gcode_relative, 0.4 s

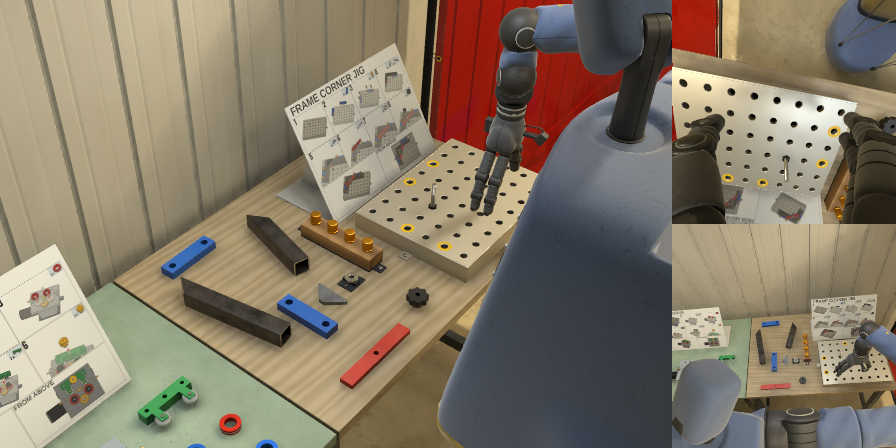R 469 -544 161, 1 0 -100, -14 99 0, 152, tips 0 -91 177, 15 89 178, -15 89 178. Base. Camera -215 821 1238, 50 -60 -63, -76 -64 0

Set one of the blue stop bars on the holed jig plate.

G91 G1 X2.9 Y5.6 Z0.8 A0.0 B0.0 C0.8 S152.3
